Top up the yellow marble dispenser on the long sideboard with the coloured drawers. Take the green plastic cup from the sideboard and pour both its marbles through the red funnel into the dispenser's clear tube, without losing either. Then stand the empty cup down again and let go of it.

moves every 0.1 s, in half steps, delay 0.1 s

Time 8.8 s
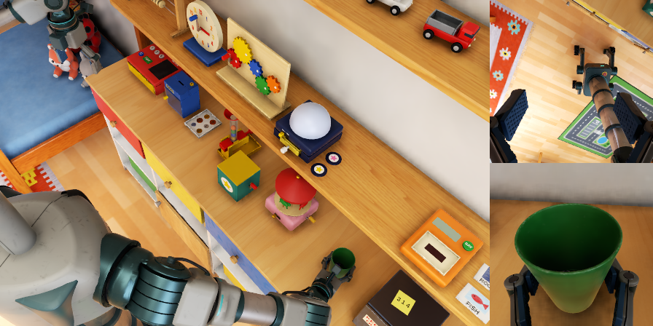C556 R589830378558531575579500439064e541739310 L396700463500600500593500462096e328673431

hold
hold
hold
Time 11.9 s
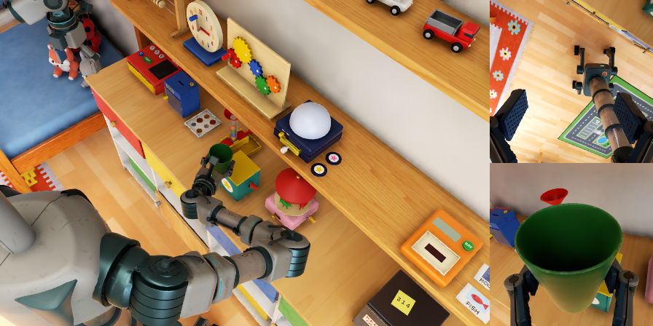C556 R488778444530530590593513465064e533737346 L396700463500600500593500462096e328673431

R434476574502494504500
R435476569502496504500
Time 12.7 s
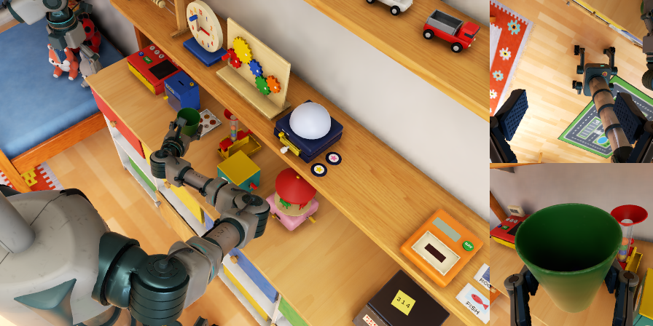C556 R462768471525529592594517470064e510737370 L396700463501600500593499462096e328673431

R482488512
R488490507
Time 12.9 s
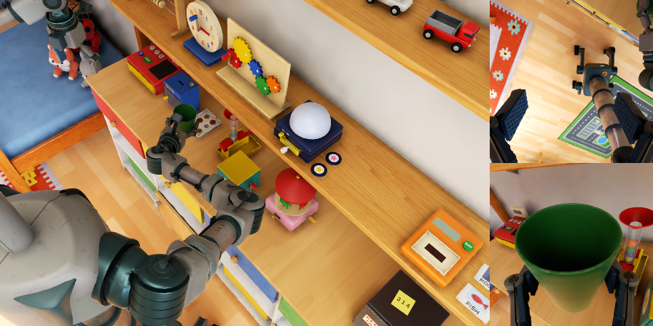C556 R459767473524530592594517470064e507736372 L396700463501600500593499462096e328673431

R494492501502498501500
hold
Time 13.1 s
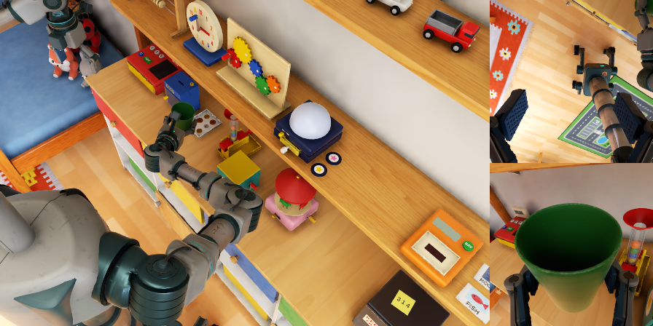C556 R458767474524530592594517470064e506736374 L396700463501600500593499462096e328673431

hold
hold
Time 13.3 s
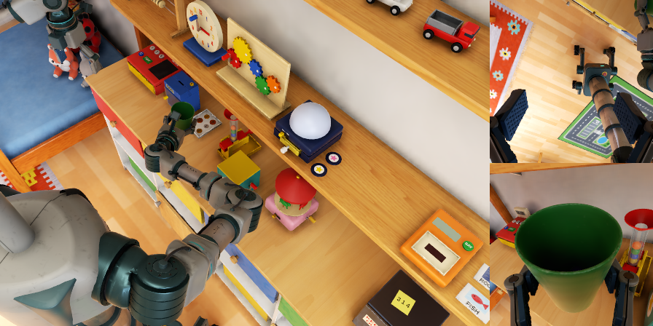C556 R458767474524529593594517471064e506736373 L396700463501600500593499462096e328673431

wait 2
R503496495
R504496493
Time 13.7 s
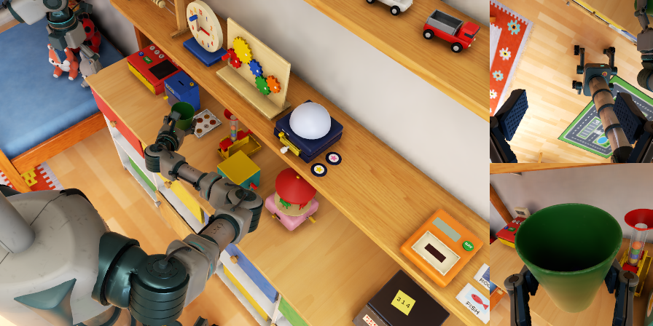C556 R458767474524529593594517471064e506736373 L396700463501600500593499462096e328673431

hold
hold
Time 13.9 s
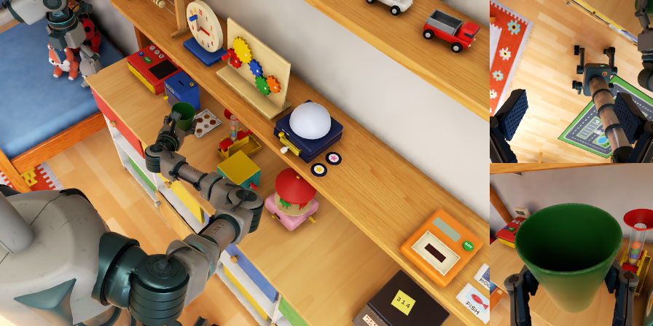C556 R459767474524529593594518471064e507736373 L396700463501600500593499462096e328673431

hold
R501500503501502506500
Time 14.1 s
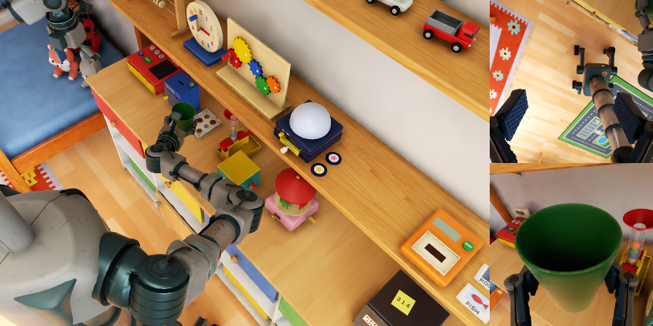C556 R459767474524529593594518471064e507736373 L396700463501600500593499462096e328673431

R504506508504502512500
R506512513508502520500
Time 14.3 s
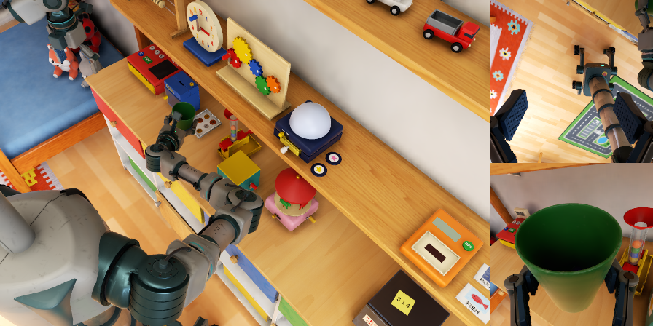C556 R459767475524529593593520470064e506736373 L396700463501600500593499462096e328673431

R509516518512502525500
R508516520514502529500e486516496
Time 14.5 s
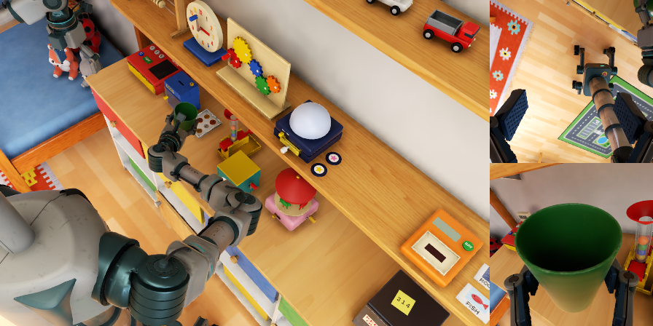C556 R459769477522528594591529470064e505738372 L396700463501600500593499462096e328673431

R508520517514502533500
R504520515514502533500
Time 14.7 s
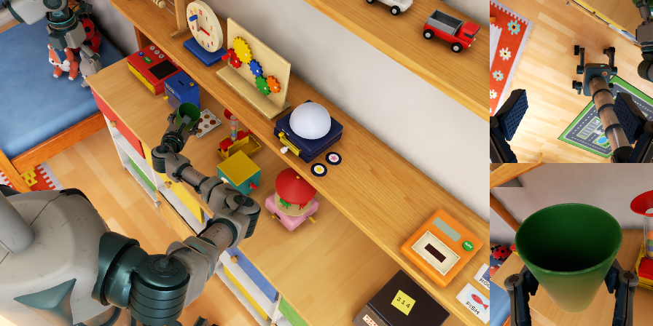C556 R460772479520525595586541471064e504740372 L396700463501600500593499462096e328673431

R502518508514502533500
R499514504516504534500
